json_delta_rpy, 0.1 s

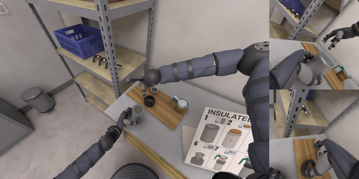R 555 -80 136, 0 0 -100, 100 0 0, 78, tips 15 0 124, 24 94 126, 6 93 126, -9 40 65, -21 39 59. L 427 -33 50, 25 -95 -19, -97 -26 0, 67, tips 15 -7 124, 21 -88 126, 4 -89 125, -13 -87 122, -27 -86 109. Camera 129 -4 615, 67 -3 -74, -5 -100 0

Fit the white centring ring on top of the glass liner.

{"right": {"position": {"x": 21.5, "y": -7.0, "z": -7.6}, "grip": 0.82}, "left": {"grip": 0.54}}
